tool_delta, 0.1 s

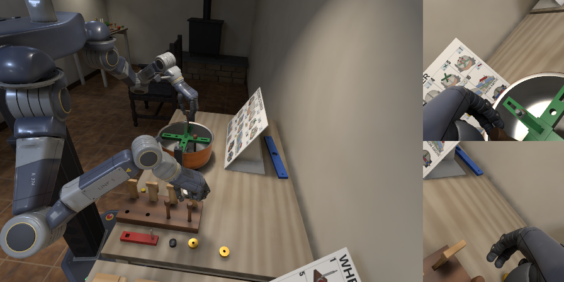R -31 543 460, 0 100 0, 97 0 25, 40, tips 15 19 124, 23 74 125, 6 74 125, -10 40 66, -21 39 59. L -77 470 881, 3 100 -2, -90 3 43, 13, tips 15 -31 124, 24 -60 126, 6 -59 125, -10 -42 58, -22 -41 53. Base. Camera 696, 4 57 82, 100 -7 0

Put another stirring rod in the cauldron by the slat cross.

R500500500500500500501t500500500i500500500m500500500r500500499l500500500 L499501516500500500487t500492498i499504498m500502499r500500500l500500500 B500500500
